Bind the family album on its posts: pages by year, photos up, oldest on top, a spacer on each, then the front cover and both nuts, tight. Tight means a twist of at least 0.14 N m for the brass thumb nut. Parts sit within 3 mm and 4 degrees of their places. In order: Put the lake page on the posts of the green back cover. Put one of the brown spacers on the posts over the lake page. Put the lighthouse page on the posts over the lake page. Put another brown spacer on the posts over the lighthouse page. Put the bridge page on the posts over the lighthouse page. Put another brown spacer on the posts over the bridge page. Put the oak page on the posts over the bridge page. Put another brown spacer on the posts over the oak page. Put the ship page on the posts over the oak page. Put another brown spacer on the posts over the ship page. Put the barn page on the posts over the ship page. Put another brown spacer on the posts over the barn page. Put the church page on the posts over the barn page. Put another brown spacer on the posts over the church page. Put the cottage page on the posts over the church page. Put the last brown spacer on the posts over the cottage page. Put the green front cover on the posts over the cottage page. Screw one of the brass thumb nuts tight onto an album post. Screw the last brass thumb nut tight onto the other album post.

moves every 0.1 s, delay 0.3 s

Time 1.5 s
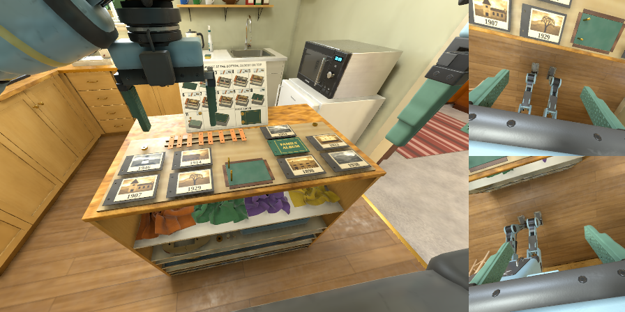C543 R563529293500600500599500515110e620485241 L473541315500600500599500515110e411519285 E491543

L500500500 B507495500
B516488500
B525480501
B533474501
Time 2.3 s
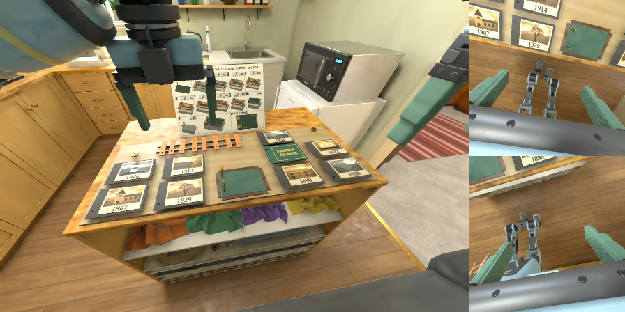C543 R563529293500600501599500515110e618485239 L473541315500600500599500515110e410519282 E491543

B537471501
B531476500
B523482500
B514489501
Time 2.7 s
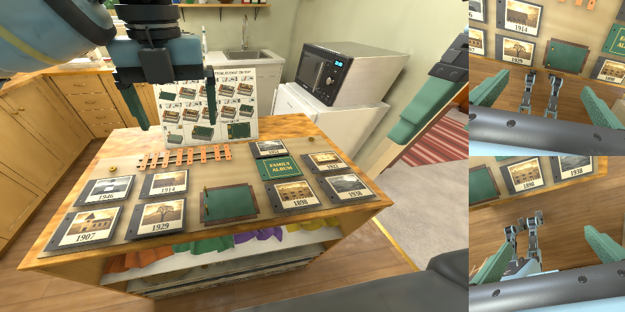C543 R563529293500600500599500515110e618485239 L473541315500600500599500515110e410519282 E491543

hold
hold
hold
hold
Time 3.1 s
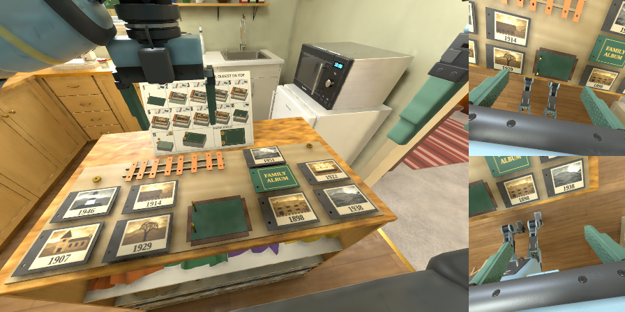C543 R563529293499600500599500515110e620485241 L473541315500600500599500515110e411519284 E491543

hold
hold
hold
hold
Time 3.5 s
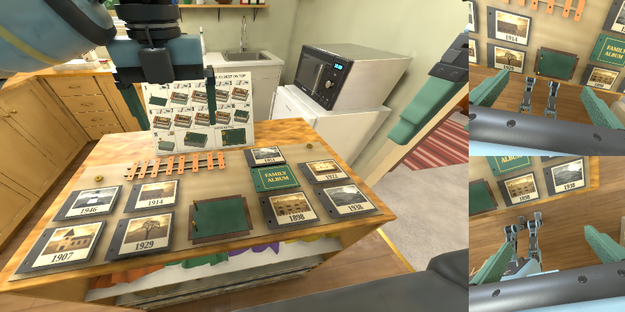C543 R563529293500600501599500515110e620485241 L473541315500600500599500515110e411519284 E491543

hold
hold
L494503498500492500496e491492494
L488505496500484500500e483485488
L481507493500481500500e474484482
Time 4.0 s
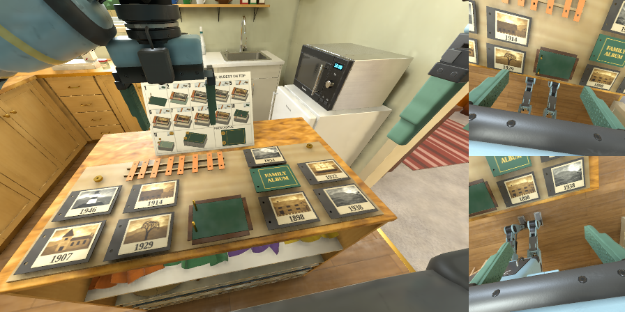C543 R563529293500600501599500515110e620485241 L473541315500600500599500515110e411519285 E491543

L476511491500481500500e471484479
L473512491500481499500e470484476
L472512491500481499500e471490477
L472513490500481500500
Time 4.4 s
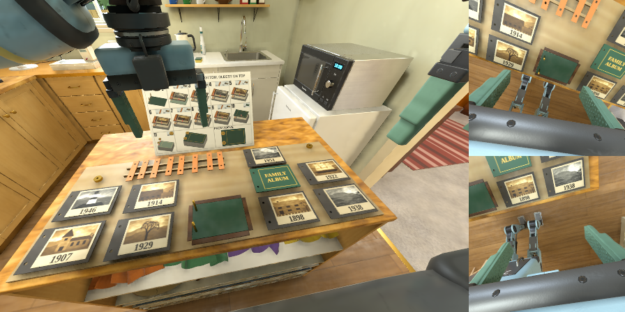C543 R563529293500600501599500515110e620485241 L467543313500600500593501537106e401513278 E491543

L472513490500481500500
L471513491500481500500
L471512491500481500500
L472512490500481500500
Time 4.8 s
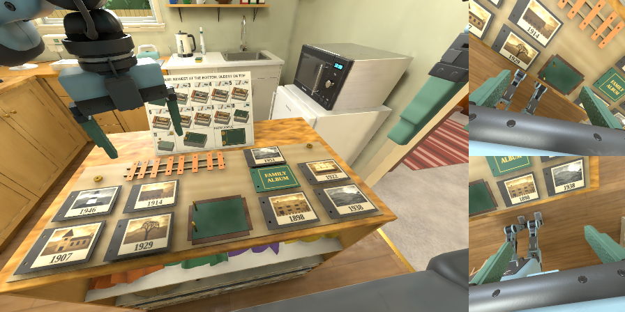C543 R563529293500600501599500515110e620485241 L455549309500600500579500562106e389512269 E491543

L472513490500482500500
L472513491499482500500
L472513491499481500500e479507478
L472513490500481500500
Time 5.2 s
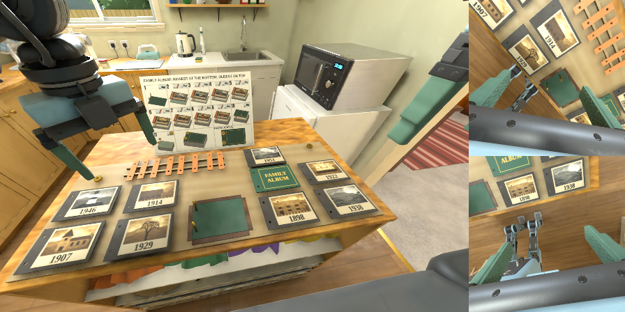C543 R563529293499600501599500515110e620485241 L443554305500600500558500581106e379516261 E491543

L471513490500481500500
L471513490500481500500
L472512490500481500500
L474512491500481500500
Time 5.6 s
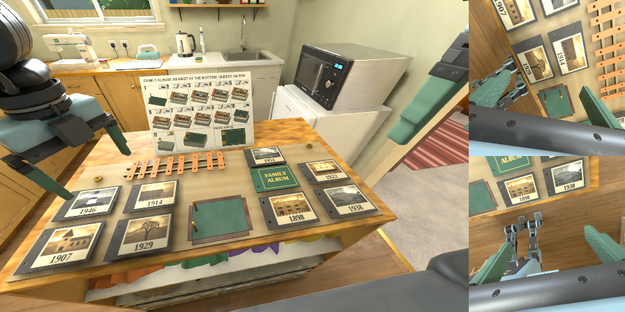C543 R563529293499600501599500515110e620485241 L430560300500600500533500594106e370520251 E491543

L477511492500481500500
L482509494500481500500
L488505496500483500500e495502489
L494502498499490500500e498498494
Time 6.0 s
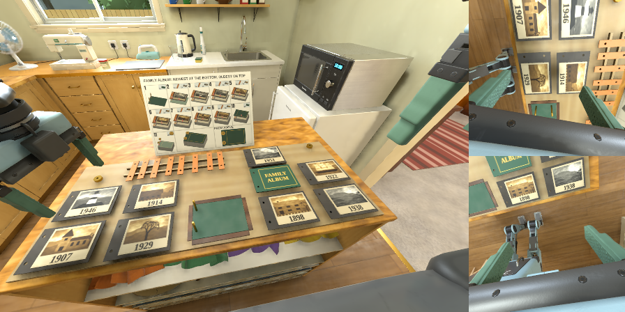C543 R563529293500600501599500515110e620485241 L419566296501600500504500600106e363525242 E491543

hold
L500500501500499501500
hold
hold
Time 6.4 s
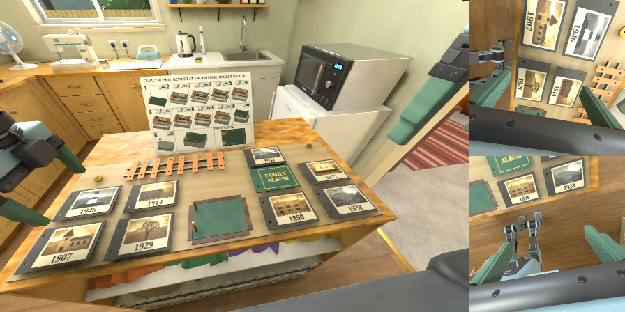C543 R563529293500600501599500515110e620485241 L414568295501600500485500599106e362525239 E491543

hold
R500500501
R500500503501499501500
R500501505503498501500
R500501508505497502500
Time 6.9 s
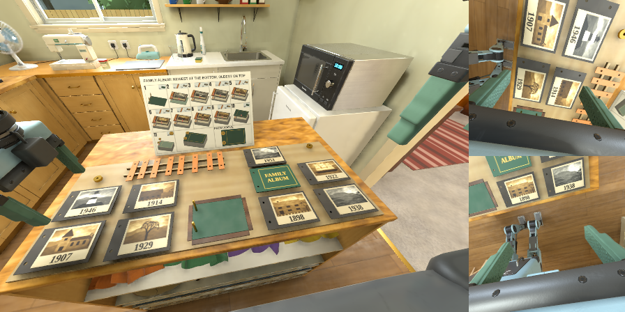C543 R563529293500600501599500515110e620485241 L414567295500600500484500599106e362525239 E491543

R499500511507495503500e504503497
R500500513508494503500e504503496
R500500516510493503500e506505496
R499499519512492504500e508508497
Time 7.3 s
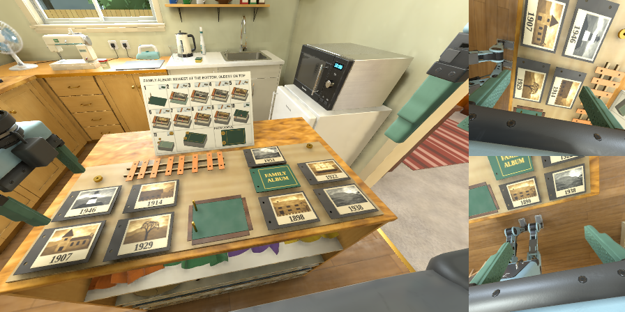C543 R563529296497600506598502519110e621486241 L414567295500600500484500599106e362525239 E491543

R499497521514491504500e508509497
R499495523516489504500e509510496
R499493525518488503500e510511496
R498491527519487502500e511512498
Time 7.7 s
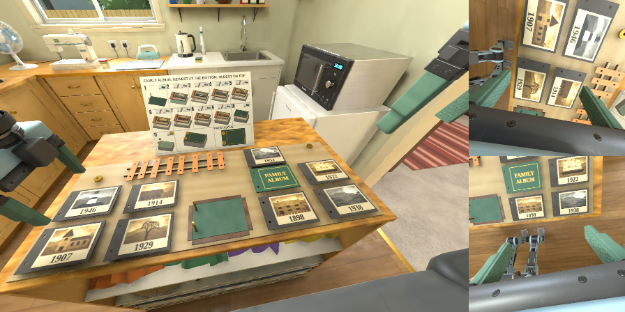C543 R563528304489597523595503532110e624489240 L414568295500600500484500599106e362525239 E491543

R497488528521485502500e511513497
R497484528523484501500e511514496
R497481527526484500500e512516496
R495477525528483499500e513518497
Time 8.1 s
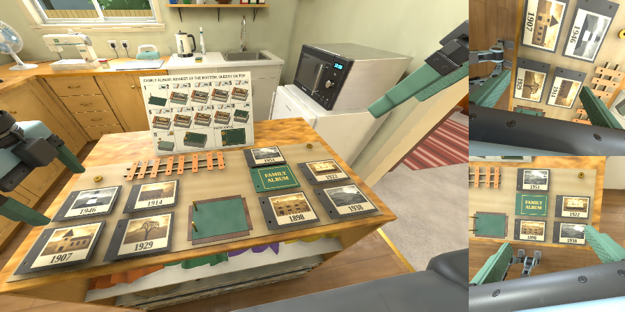C543 R562525314480588543588496547110e628494239 L414567295500600500484500599106e362525239 E491543

R494473523530482498500e512518498
R494470521532482496500e512520498
R493466517534483494500e511521499
R491463511535483493500e511522501
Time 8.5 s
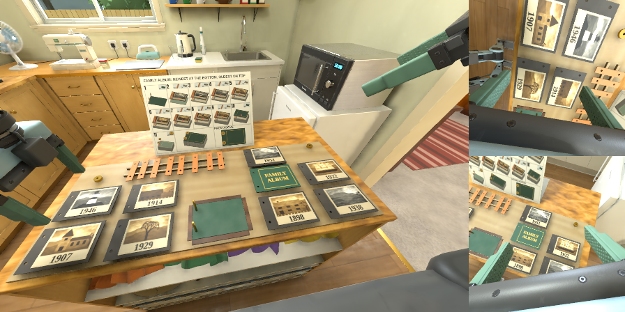C543 R560516326466566567574474562110e633501238 L414568295500600500484500599106e362525239 E491543

R489460505537483492500e512523501
R488459499540483491500e511524502
R487459491542484490500e510525503
R486459483544485489500e509526505
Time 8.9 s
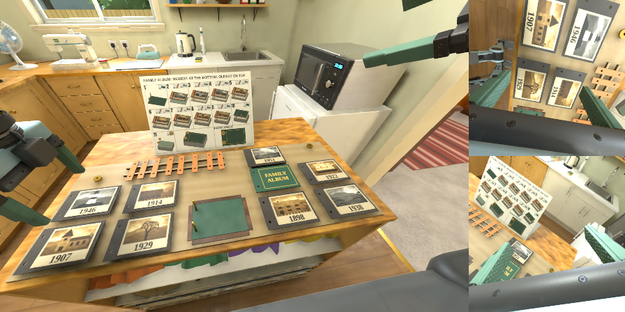C543 R556499332449525582550432553110e638510238 L414567295500600500484500599106e362525239 E491543

R486462475545487489500e508527506
R486465467547488490500e507527507
R488469460548489491500
R490476457546490492500
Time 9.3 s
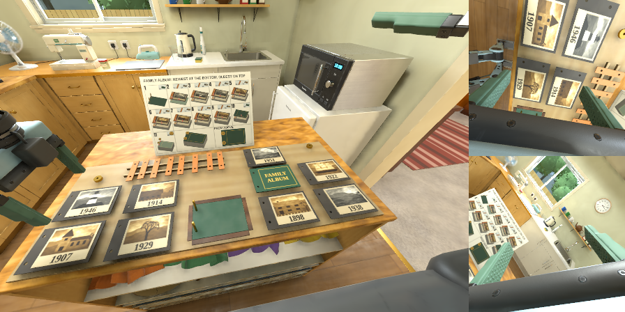C543 R551483327434489574532406514110e642521240 L414568295500600500484500599106e362525239 E491543

R493485459543491494500
R496494463538492495500
R497504469531491495500e501522512
R496512474526491493500e500518512
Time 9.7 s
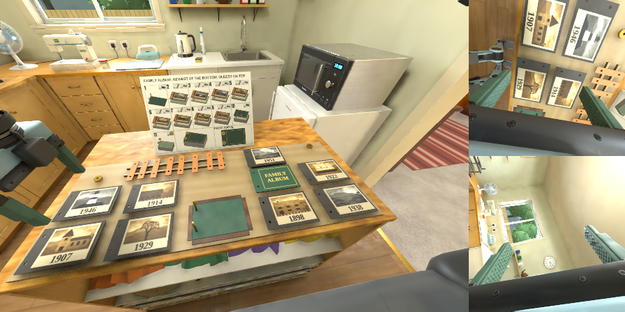C543 R547471310421456543521415452110e644531243 L414568295500600500484500599106e362525239 E491543

R493520478523491491500e498516513
R491527481521490490500e498516514
R490533483520490488500e497513515
R489539485519490485500e497511515
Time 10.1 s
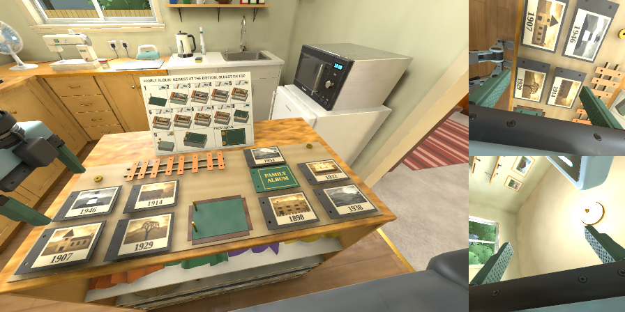C543 R544475295413452507523446419110e644540248 L414568295500600500484500599106e362525239 E491543

R488544487518490483500e497509515
R488548490517491481500e496508515 L500500499
R489552493517491480500e494509518
R491554497516492479500e493506518
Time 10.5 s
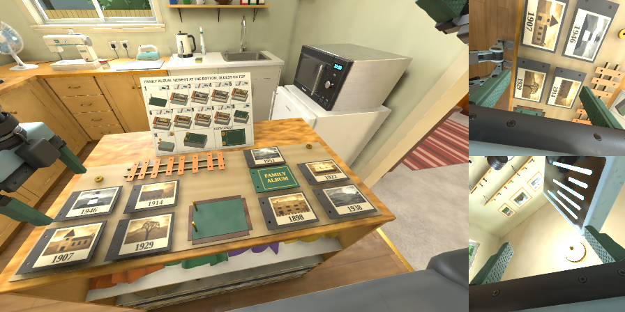C543 R539491289405472483526466410110e642545254 L414568295500600500484500599106e362525239 E491543

R494555500514492477500e493502517
R497555503513493476500e493502517
R500555507513494476500e492500517
R503553510512495475500e492499517
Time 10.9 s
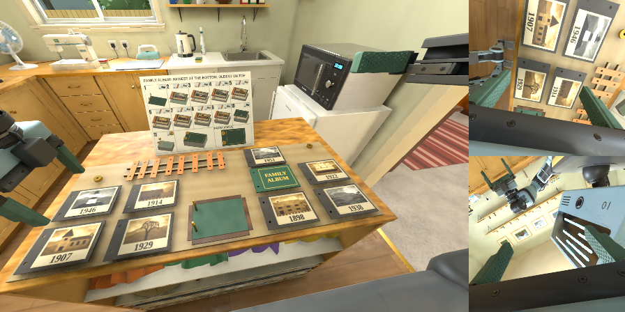C543 R535511288405503470528478407110e639547261 L414567295500600500484500599106e362525239 E491543

R507549512512496475500e491498517
R510547515511497475500e492499516
R513543517510497475500e492495515
R515538517509498476500e492494514
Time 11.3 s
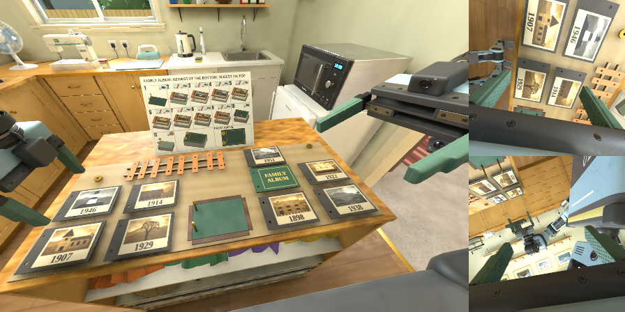C543 R536537292418546467530486406110e636547268 L414568295500600500484500599106e362525239 E491543

R517534518509499477500e493494512
R518530519509500478500e493494511 L500501500
R520524519509501479500e493493510
R520520518508501480500e493494510
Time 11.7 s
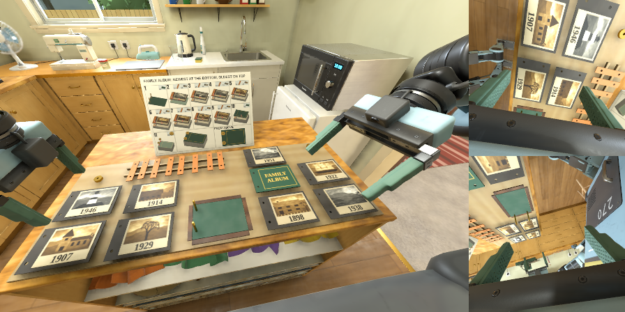C543 R542554299440576474528489405110e633545274 L414568295500600500484500599106e362525239 E491543

R520517518507502481500e492493510
R518512517507502482500e494491508
R518510515506502484500
R517508514505502486500
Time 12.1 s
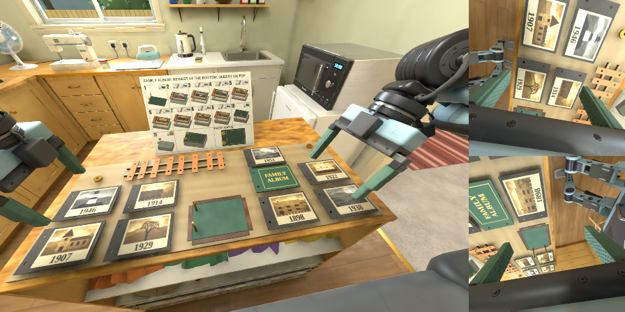C543 R549563307462591484524493403110e630542278 L414568295500600500484500599106e362525239 E491543

R516505513505502487500
R514503511505502488500e496495505
R511501509504502490500e498494503
R509500507503501492500e496495504
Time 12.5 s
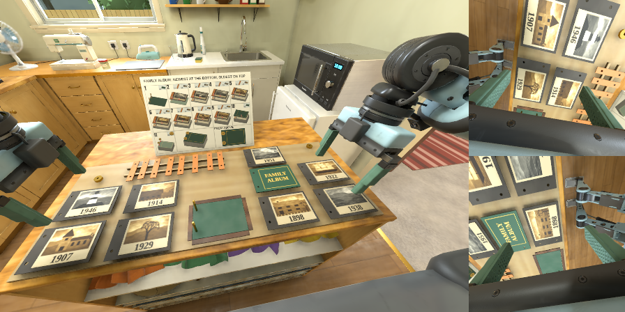C543 R557567314484598493519496402110e628541281 L414568295500600500484500599106e362525239 E491543

R507500505502501494500e497497503
R505501504502501496500e499497501
R503501502
hold
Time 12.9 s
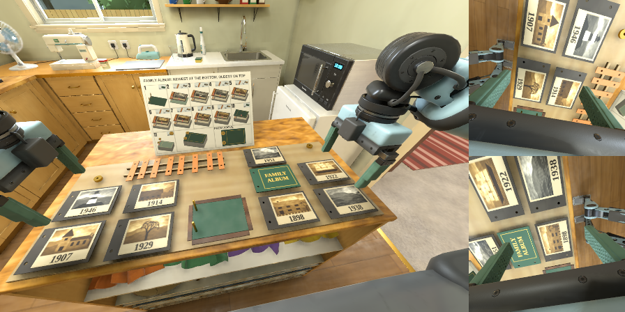C543 R561568318497600499516499401110e626539283 L414568295500600500484500599106e362525239 E491543

hold
hold
E502502
E514513
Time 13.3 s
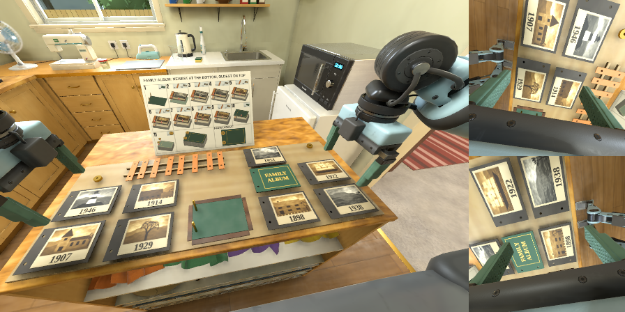C543 R562567318500600500516500401110e627538282 L414567295500600500484500599106e362525239 E491543

E530529
E539538
E531530
hold
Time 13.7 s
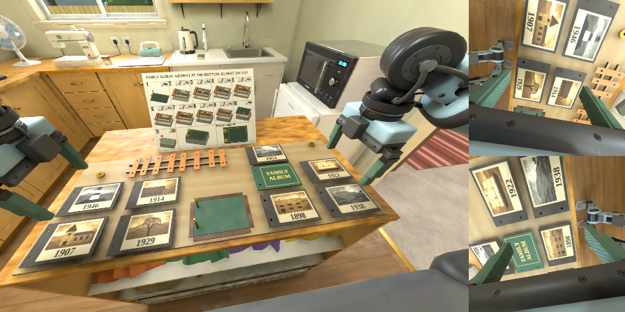C545 R566567315500600500511500401110e629537277 L417567299500600500489500599106e363524246 E494546

hold
hold
hold
hold
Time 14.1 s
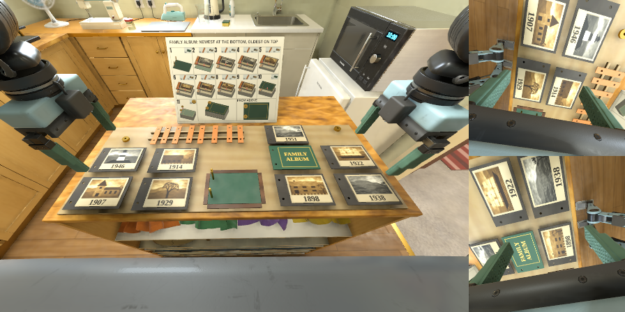C551 R575565309500600500500500400110e633535264 L425565309500600500499500600106e365522261 E500552

hold
R493506511500500500483 L502508513
R485512523 L505516527
R478518533 L507524539
R475521539500500499500 L508527544
R473523541 L508529546e521505528
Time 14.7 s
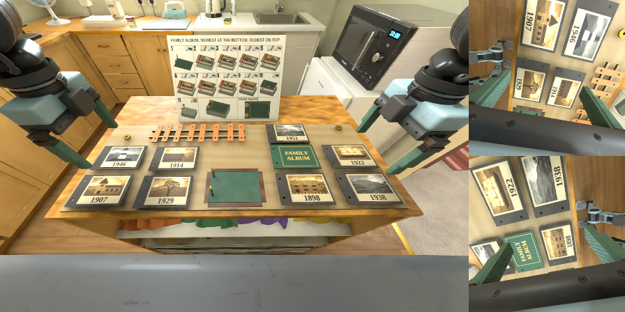C551 R573566312500600500500500400102e630536269 L426567313500600500499500600106e367523266 E500552

R473522541 L508529547
R473522541 L508528548501500499500
R473523541 L508529547
R473522541501499500500 L508529547
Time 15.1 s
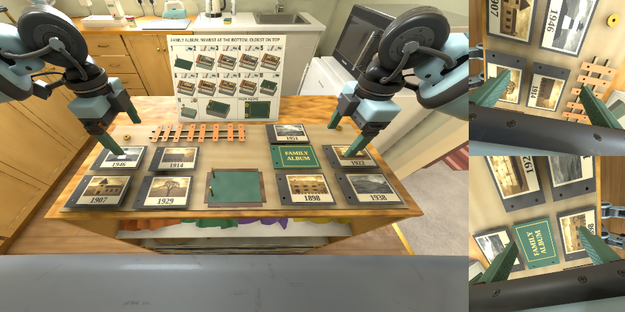C551 R562575328500600499500499400093e618539283 L429579331500600499499501600106e376526278 E500552

R473522541 L508527545
R473522541 L507522538
R474521539 L505517528
R479517532 L503509515
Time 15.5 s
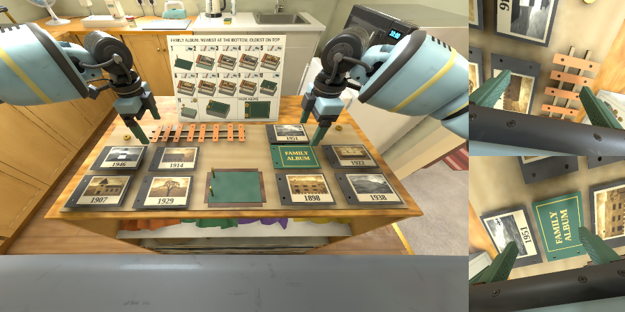C551 R548586348500600499501499400093e602543294 L433593353501600499500501600106e389532290 E500552

R484512524 L501502505
R492506513502500500500
hold
hold
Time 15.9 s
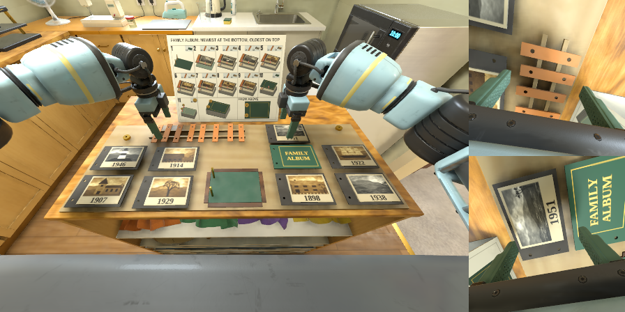C551 R540593361500600499501499400093e586545301 L434598361501600499500501600106e396535294 E500552

R499509499
R497518498
R498520497
R500514499
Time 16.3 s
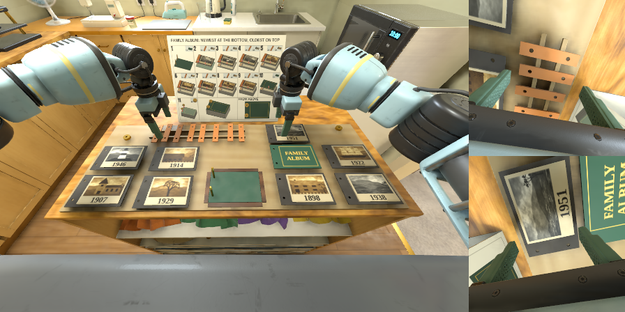C551 R538594363500600500501500400093e585546301 L434597361501600500500500600106e395535294 E500552

R501508500
R500503500
hold
hold
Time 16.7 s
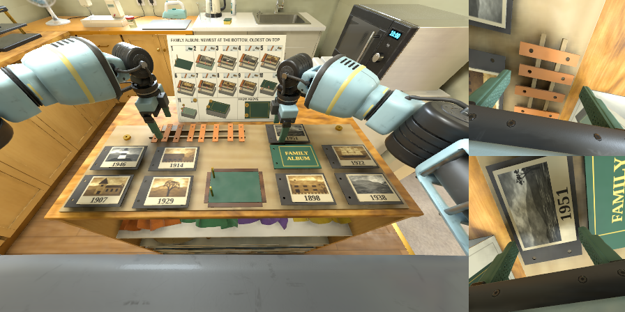C551 R538601362500600500501500400093e585549301 L434597361501600500500500600106e395535294 E500552

R500501500500500500487
hold
hold
hold
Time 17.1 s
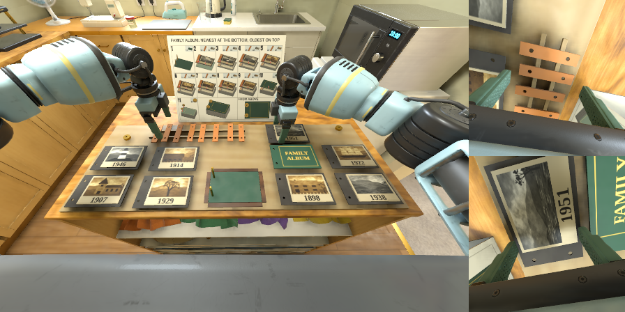C551 R538602362500600501501501400086e586549301 L434597361501600500500500600106e395535294 E500552

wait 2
R499491498
R496481495
R488477488
R480480479e502489500
R472483470e501490500
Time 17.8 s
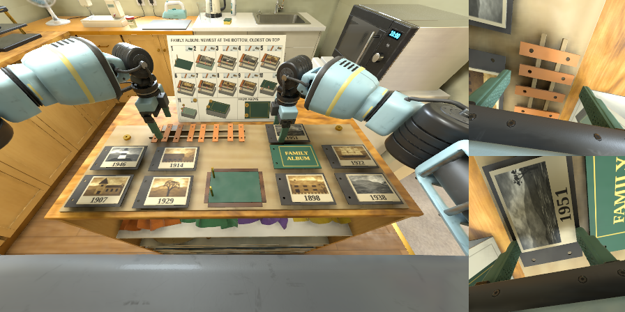C551 R537599362500600501501501400085e586548301 L434597361501600500500500600106e395535294 E500552

R467486464
R464489462
R463490461
R463491460
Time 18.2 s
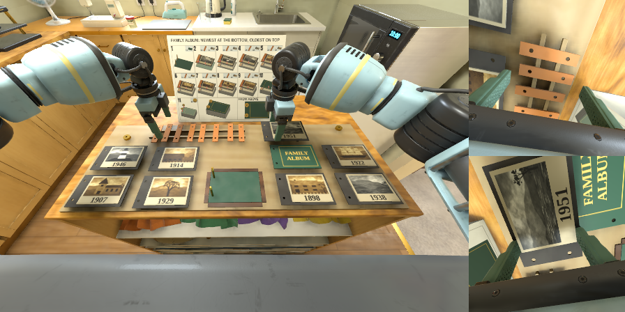C551 R528591351500600501501501400085e586544301 L434597361501600500500500600106e395535294 E500552

R462493460
R463496460
R462498460
R462499461500500500500
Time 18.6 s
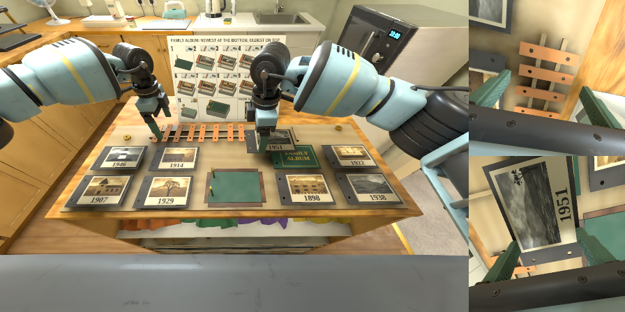C551 R512587334500600500501500400085e581543303 L434598361501600500500500600106e395535294 E500552

R464500462
R470500468
R479500476
R489500487
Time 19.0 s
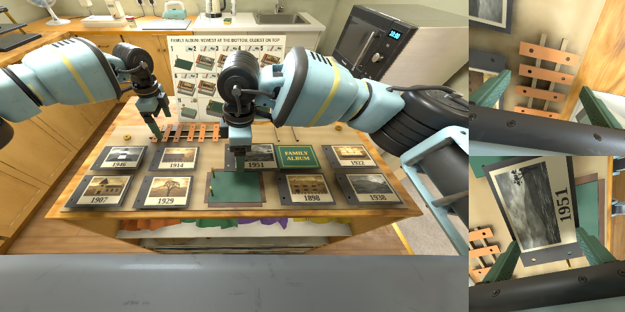C551 R494586314500600500500500400085e570543304 L434598361501600500500500600106e395535294 E500552

hold
hold
hold
R500504497
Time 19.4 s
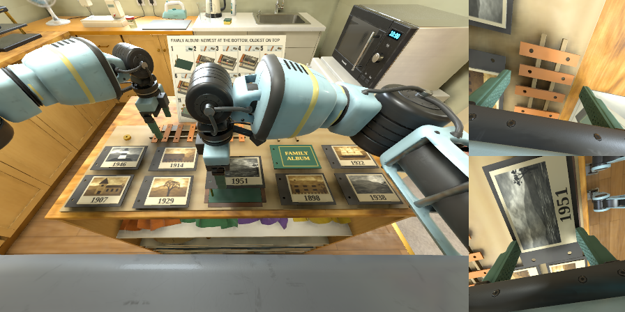C551 R488586308500600500500500400085e565544305 L434598361501600500500500600106e395535294 E500552

R500507494
R501508495
R501506499
R500506501
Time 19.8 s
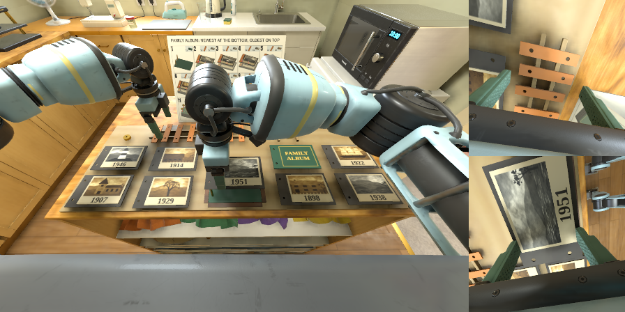C551 R488588306500600500501500400085e565545305 L434598361501600500500500600106e395535294 E500552

R500505500
R500503500
hold
hold
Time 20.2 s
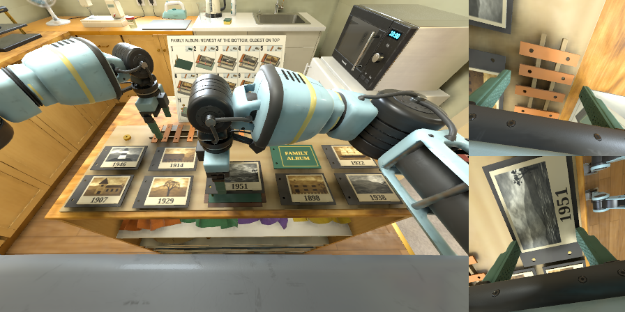C551 R488590306500600500500500400085e565546305 L434597361501600500500500600106e395535294 E500552

hold
R500508499 L499510500
R500516499 L499520500
R500521500 L499521500
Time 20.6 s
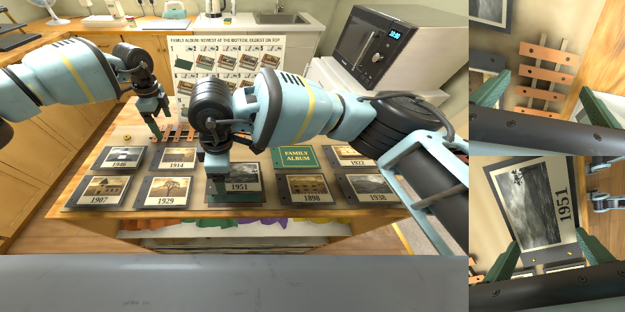C551 R488591306500600500501500400085e565546305 L434598361501600500500500600106e395535294 E500552

R500524500 L500514500
R500520500 L499508501
R500515500 L500504500500500501484
R500509500
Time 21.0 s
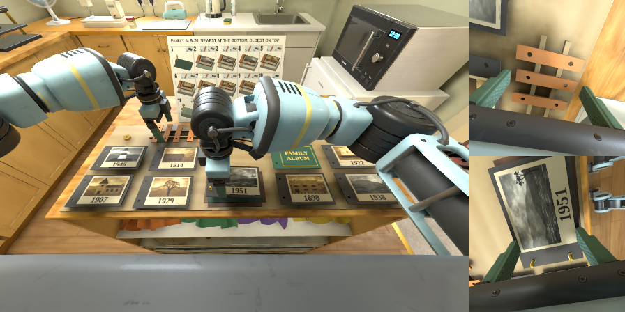C551 R488598306500600499500499400085e566551304 L434604361501600500500500600106e395539294 E500552

R500505500500500500521
L500500500
hold
hold
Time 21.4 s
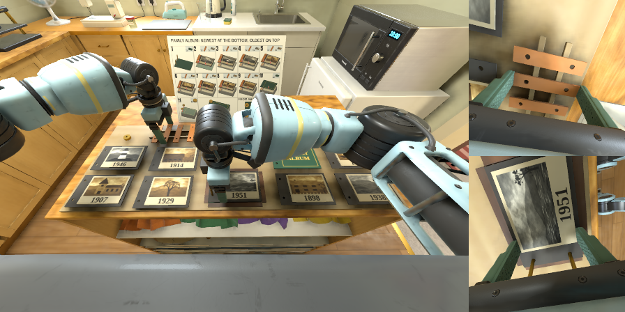C551 R488603306501600500501500400085e565553304 L434606361500600500500500600095e396539295 E500552

hold
hold
R502490500 L500486500e500491500
R506481500 L500472500e499483498
R517481499 L500462499
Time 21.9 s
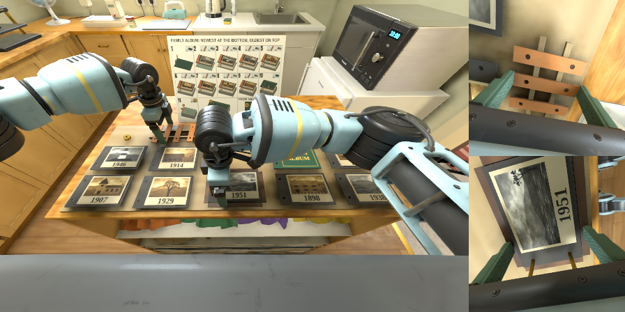C551 R488603306501600500500500400106e566553304 L434606361500600500500500600095e396539295 E500552

R529487498 L501463497
R543493499 L508474490
R552497499499500500500 L518486481
R555499498 L527495470
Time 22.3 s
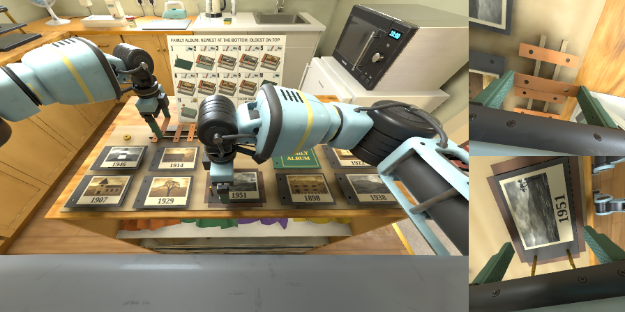C551 R494597306500600500501500400106e573549304 L434594361500600500500500600095e395531294 E500552

R556499497e554496480 L534499462
R556499497 L536502458
R556499498 L536502457
R556499498499500500500 L537503457e502494500
